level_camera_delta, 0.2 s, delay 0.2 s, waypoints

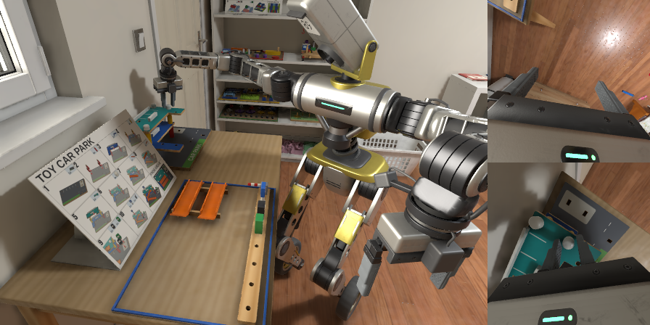R -326 437 1221, -15 97 17, 80 2 60, 30. L 244 372 278, 0 100 0, 99 0 11, 110. Base. Camera 613, 1 51 86, 100 -2 0

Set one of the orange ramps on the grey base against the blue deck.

R519483459499488499500 L500500500500501500500 B500500500
